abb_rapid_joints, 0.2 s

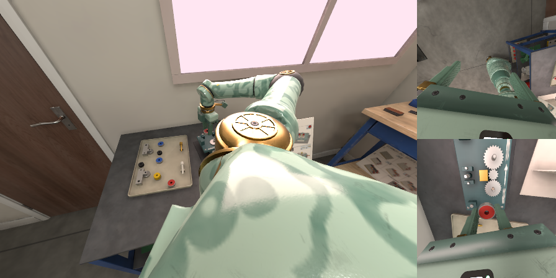R joints 93 113 -104 102 -119 89 -85, 222 -621 144, 1 0 -100, -75 66 -1, 36. L joints 134 52 -111 88 158 -127 79, 467 334 424, 0 0 -100, 0 -100 0, 110. Torso joints 404. Base. Head -74 42. Camera 67 -81 597, 20 -71 -67, -96 -27 0
T_ROB_R: MoveAbsJ [93.0,112.6,-104.2,101.7,-119.0,88.8,-85.2], vmax, fine, tool0;
T_ROB_R: g_MoveTo 35.9;
T_ROB_L: MoveAbsJ [134.1,51.6,-111.5,88.0,158.1,-126.5,79.0], vmax, fine, tool0;
T_ROB_L: g_MoveTo 110.0;
Set_torso [403.8];
Set_base [0.0,0.0,0.0];
Set_head [-74.5,42.4];

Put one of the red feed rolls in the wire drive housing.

T_ROB_R: MoveAbsJ [93.1,116.9,-107.7,102.9,-118.5,84.7,-86.9], vmax, fine, tool0;
T_ROB_R: g_MoveTo 25.9;
T_ROB_L: MoveAbsJ [133.7,51.5,-111.4,87.8,157.9,-126.3,78.8], vmax, fine, tool0;
Set_torso [404.7];
Set_base [0.1,0.0,0.0];
